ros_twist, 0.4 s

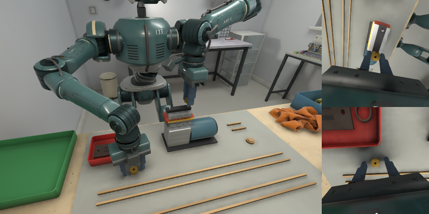R 553 -122 830, -1 1 -100, -19 98 1, 51. L 452 90 1006, 0 0 -100, -100 -5 0, 25. Base. Camera 869 -106 1279, -81 19 -56, 23 97 0

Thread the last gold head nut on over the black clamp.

right_twist: {linear: {x: 0.000, y: 0.001, z: -0.007}, angular: {x: 0.00, y: 0.00, z: 0.00}}
right_gripper: {position: 0.014}
left_twist: {linear: {x: 0.001, y: 0.002, z: -0.012}, angular: {x: 0.00, y: 0.00, z: 0.00}}
left_gripper: {position: 0.014}
cmd_vel: {linear: {x: 0.000, y: 0.000}, angular: {z: 0.000}}
